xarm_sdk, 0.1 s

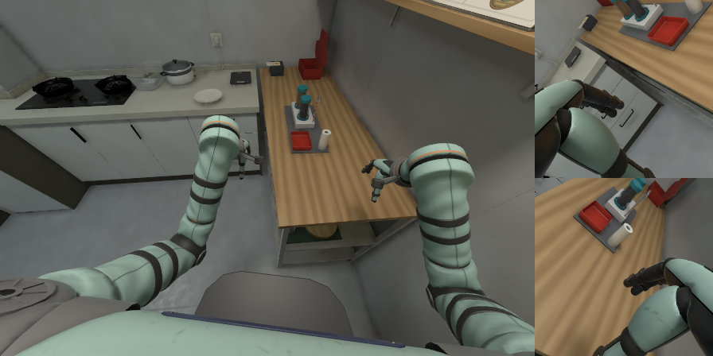R 413 -254 254, 0 0 -100, 100 0 0, 81, tips 13 -10 103, 18 89 104, 3 90 105. L 451 114 257, 0 1 -100, -100 0 0, 81, tips 13 10 103, 18 -89 104, 3 -90 105. Base. Head 6 50. Camera 86 2 667, 61 7 -79, 10 -99 -1
right.set_servo_cartesian([412.9, -254.2, 253.6, -179.9, -0.3, 90.0])
right.set_gripper_position(850)
right.move_thumb(12.6, -10.3, 103.3)
right.move_index(17.8, 89.0, 104.3)
right.move_middle(3.4, 89.6, 105.3)
left.set_servo_cartesian([450.9, 114.1, 257.4, 180.0, 0.3, -90.0])
left.set_gripper_position(850)
left.move_thumb(12.8, 10.3, 103.3)
left.move_index(17.8, -89.0, 104.3)
left.move_middle(3.4, -89.5, 105.3)
base.move(0.0, 0.0, 0.0)
head.move(5.9, 50.0)

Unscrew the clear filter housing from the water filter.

right.set_servo_cartesian([413.8, -251.7, 253.8, -179.9, 0.0, 90.0])
left.set_servo_cartesian([451.7, 116.8, 256.8, 179.9, 0.2, -90.0])
base.move(6.5, 18.3, -2.1)
